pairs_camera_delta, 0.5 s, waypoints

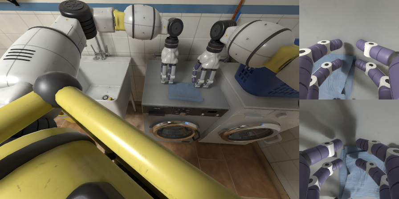R 376 -132 763, 0 67 74, -6 74 -67, 33, tips 29 -29 235, 29 29 235, -29 30 234, -29 -30 235. L 131 -161 791, -1 73 68, 6 -68 73, 33, tips 29 29 235, 29 -29 235, -29 -30 234, -29 30 235. Camera 1401, 0 -63 -78

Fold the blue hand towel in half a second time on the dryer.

R: position x=+7 y=-32 z=+17 rotation rx=+6.8 ry=+0.1 rz=-0.1 grip=+1 thumb thumb_x=+0 thumb_y=+0 thumb_z=+0 index index_x=+0 index_y=+0 index_z=+0 middle middle_x=+0 middle_y=+0 middle_z=+0 ring ring_x=+0 ring_y=+0 ring_z=+0 | L: position x=+2 y=-31 z=+17 rotation rx=+8.3 ry=+0.7 rz=-0.5 grip=+1 thumb thumb_x=+0 thumb_y=+0 thumb_z=+0 index index_x=+0 index_y=+0 index_z=+0 middle middle_x=+0 middle_y=+0 middle_z=+0 ring ring_x=+0 ring_y=+0 ring_z=+0
